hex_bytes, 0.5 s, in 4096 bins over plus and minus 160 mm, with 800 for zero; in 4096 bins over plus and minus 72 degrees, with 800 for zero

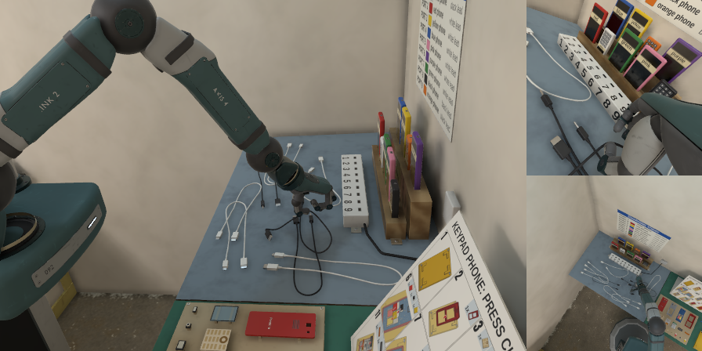R 62 560 851, -4 99 14, 97 0 25, 10, tips 17 29 106, 18 65 107, 7 43 74. Base. Camera 606, -5 46 89, 99 11 0

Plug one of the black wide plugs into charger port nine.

8247267A1968639572E5A800800800800800800800800800800800800
